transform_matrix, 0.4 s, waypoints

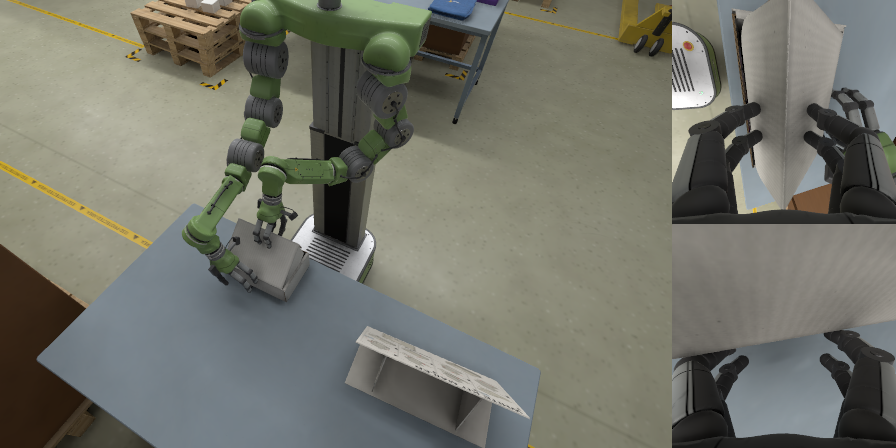R 604 -39 861, -1 34 -94, -2 94 34, 90, tips 18 -53 147, 18 53 146, -18 52 147, -18 -53 147. L 456 -1 958, 31 1 -95, 95 1 31, 51, tips 19 33 147, 18 -34 147, -18 -34 147, -18 33 147. Base. Camera 974 479 1959, -54 -25 -80, -45 89 2
right matrix: -1.000 -0.020 -0.009 0.604 -0.022 0.939 0.342 -0.039 0.001 0.342 -0.940 0.861; gripper: 0.090; thumb: 0.018 -0.053 0.147; index: 0.018 0.053 0.146; middle: -0.018 0.052 0.147; ring: -0.018 -0.053 0.147
left matrix: -0.010 0.952 0.306 0.456 1.000 0.008 0.010 -0.001 0.007 0.306 -0.952 0.958; gripper: 0.051; thumb: 0.019 0.033 0.147; index: 0.018 -0.034 0.147; middle: -0.018 -0.034 0.147; ring: -0.018 0.033 0.147
base: 0.000 0.000 0.000

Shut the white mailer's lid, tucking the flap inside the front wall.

right matrix: -1.000 -0.019 -0.005 0.603 -0.020 0.940 0.341 -0.040 -0.002 0.341 -0.940 0.860; thumb: 0.018 -0.053 0.146; index: 0.018 0.053 0.147; middle: -0.018 0.053 0.147
left matrix: -0.010 0.884 0.467 0.444 1.000 0.008 0.006 -0.001 0.002 0.467 -0.884 0.933; gripper: 0.049; index: 0.018 -0.032 0.147; middle: -0.018 -0.032 0.147
